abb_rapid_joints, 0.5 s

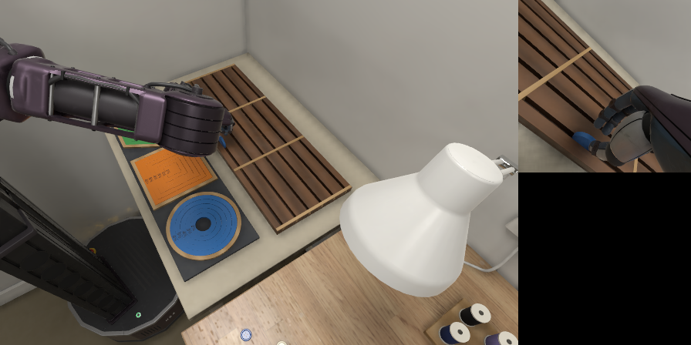R joints 74 58 -116 121 18 -66 106, 433 -221 926, 1 0 -100, 97 -26 0, 14, tips 12 26 104, 20 53 105, 5 53 105, -8 33 55, -18 33 50. Torso joints 790. Base. Camera 78 -711 1567, 42 40 -82, 68 -73 -1
MoveAbsJ [74.3,58.4,-116.4,120.8,18.2,-66.3,106.0], vmax, fine, tool0;
g_MoveTo 14.5;
Set_thumb [12.4,26.0,104.1];
Set_index [20.1,53.0,105.2];
Set_middle [5.5,53.1,105.1];
Set_ring [-8.5,33.5,55.5];
Set_little [-18.1,33.1,49.5];
Set_torso [790.5];
Set_base [0.0,0.0,0.0];

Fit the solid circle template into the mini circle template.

MoveAbsJ [71.1,57.0,-116.4,117.8,15.3,-64.9,107.8], vmax, fine, tool0;
g_MoveTo 0.0;
Set_thumb [12.5,32.3,104.2];
Set_index [20.2,43.3,105.3];
Set_middle [5.5,45.3,105.3];
Set_ring [-8.5,33.5,55.6];
Set_little [-17.7,33.2,48.8];
